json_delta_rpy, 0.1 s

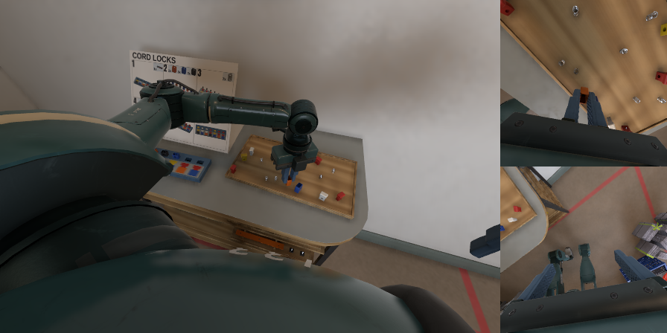R 343 -176 1032, 0 0 -100, 0 -100 0, 110. L 446 196 823, -1 -1 -100, 83 -56 0, 14. Base. Head 40 48. Camera 90 50 1280, 52 43 -74, 64 -77 0

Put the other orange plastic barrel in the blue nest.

{"left": {"position": {"x": 0.1, "y": 0.0, "z": 6.6}, "grip": 0.00}}
